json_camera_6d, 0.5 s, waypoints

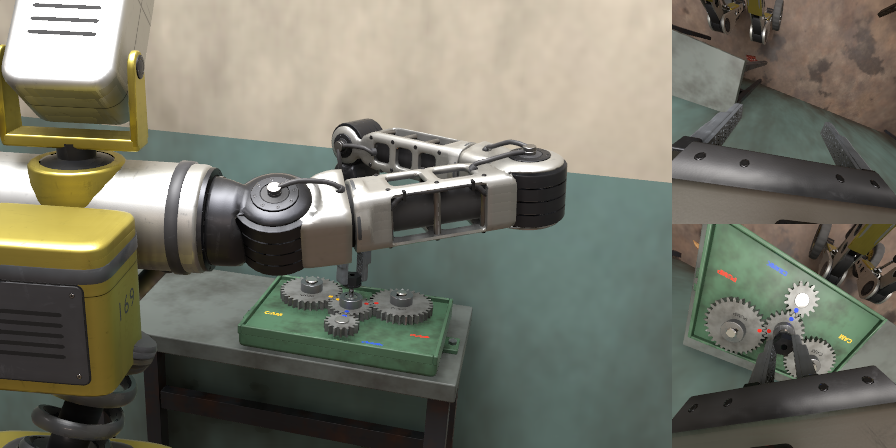R 25 77 1180, -4 94 35, -90 13 -43, 23. L -577 -203 1137, -4 94 35, -99 -7 8, 110. Base. Camera 1385, 4 -94 -35
{"right": {"position": [0.025, 0.077, 1.180], "rotation": [0.443, 0.331, -0.833, -0.896, 0.126, -0.426], "gripper": 0.023}, "left": {"position": [-0.577, -0.203, 1.137], "rotation": [-0.095, 0.346, -0.933, -0.995, -0.066, 0.077], "gripper": 0.110}, "base": [0.000, 0.000, 0.000]}

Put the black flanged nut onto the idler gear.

{"right": {"position": [0.024, 0.084, 1.184], "rotation": [0.443, 0.331, -0.833, -0.896, 0.126, -0.426], "gripper": 0.013}, "left": {"position": [-0.577, -0.203, 1.137], "rotation": [-0.095, 0.346, -0.933, -0.995, -0.066, 0.077], "gripper": 0.110}, "base": [0.000, 0.000, 0.000]}
